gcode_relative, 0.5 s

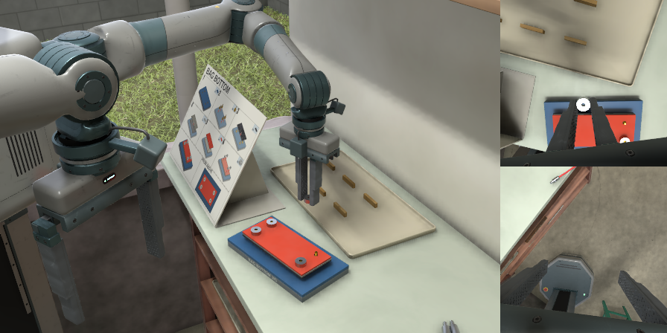R 512 -102 352, 0 0 -100, 0 -100 0, 128. L 452 491 115, -1 0 -100, 99 -17 -1, 22. Camera 969 -434 809, -51 70 -50, 82 56 -5

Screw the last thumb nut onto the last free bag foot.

T2 G91 G1 X48.8 Y-62.1 Z-30.2 A0.0 B-0.3 C25.4 S0.0
